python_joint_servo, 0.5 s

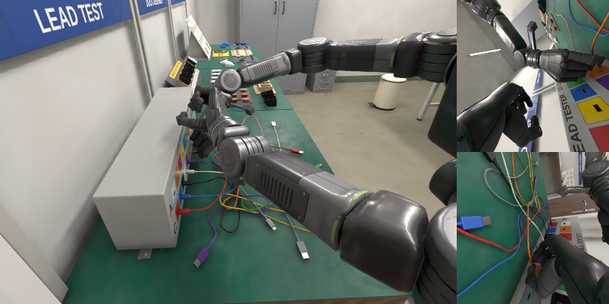R joints 85 50 -89 74 119 -43 -99, 641 -255 32, 58 1 -82, -6 100 -3, 2, tips 18 34 107, 18 57 109, 6 46 62, -10 44 56, -22 42 51. L joints 88 8 -95 68 -107 -18 111, 656 -186 207, 89 -46 2, 45 86 -22, 10, tips 18 -29 106, 17 -65 108, 6 -43 74, -10 -41 66, -22 -39 60. Torso joints 221. Base. Camera 572 330 431, -3 -83 -56, -100 5 -2
right.servo_j([1.490, 0.873, -1.549, 1.285, 2.079, -0.751, -1.735])
right.gripper.move(0.002)
right.move_thumb(0.018, 0.034, 0.107)
right.move_index(0.018, 0.057, 0.109)
right.move_middle(0.006, 0.046, 0.062)
right.move_ring(-0.010, 0.044, 0.056)
right.move_little(-0.022, 0.042, 0.051)
left.servo_j([1.530, 0.139, -1.655, 1.179, -1.867, -0.310, 1.936])
left.gripper.move(0.010)
left.move_thumb(0.018, -0.029, 0.106)
left.move_index(0.017, -0.065, 0.108)
left.move_middle(0.006, -0.043, 0.074)
left.move_ring(-0.010, -0.041, 0.066)
left.move_little(-0.022, -0.039, 0.060)
torso.move(0.221)
base.move(0.000, 0.000, 0.000)

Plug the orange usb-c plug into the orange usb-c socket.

right.servo_j([1.487, 0.861, -1.543, 1.264, 2.083, -0.758, -1.744])
right.gripper.move(0.000)
right.move_thumb(0.019, 0.056, 0.093)
right.move_index(0.023, 0.037, 0.094)
right.move_middle(0.006, 0.045, 0.063)
right.move_ring(-0.010, 0.044, 0.055)
left.servo_j([1.531, 0.138, -1.657, 1.177, -1.868, -0.312, 1.939])
left.gripper.move(0.009)
left.move_thumb(0.018, -0.029, 0.107)
left.move_index(0.017, -0.064, 0.107)
left.move_little(-0.021, -0.039, 0.060)
